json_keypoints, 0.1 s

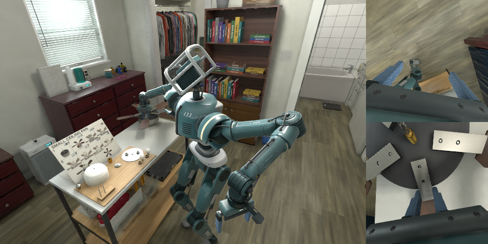R 137 -660 112, -1 -1 -100, -89 46 0, 26. L 210 528 231, 1 -1 -100, 99 -16 1, 110. Base. Camera 559 822 906, -41 -77 -49, -87 49 -4
{"right": {"points": [137.7, -658.6, 232.4, 157.5, -670.6, 112.4, 116.5, -649.0, 112.4]}, "left": {"points": [208.9, 528.9, 351.0, 274.1, 517.6, 231.6, 145.8, 538.6, 230.4]}, "base": [0.0, 0.0, 0.000]}

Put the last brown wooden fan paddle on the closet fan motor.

{"right": {"points": [137.7, -658.5, 228.4, 146.3, -664.6, 108.4, 127.8, -654.9, 108.4]}, "left": {"points": [209.0, 529.4, 350.7, 274.1, 518.1, 231.3, 145.8, 539.0, 230.1]}}
